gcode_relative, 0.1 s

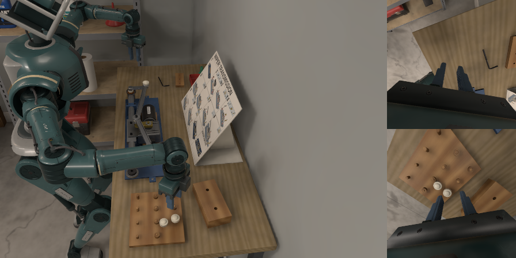R 457 -507 97, -1 0 -100, 56 83 0, 40. L 340 381 112, 0 0 -100, 87 -50 0, 27. Base. Camera 395 -1144 928, 13 75 -65, 99 -14 4

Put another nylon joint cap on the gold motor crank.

T1 G91 G1 X0.1 Y-3.9 Z-10.6 A-0.2 B-0.1 C0.3 S40.0
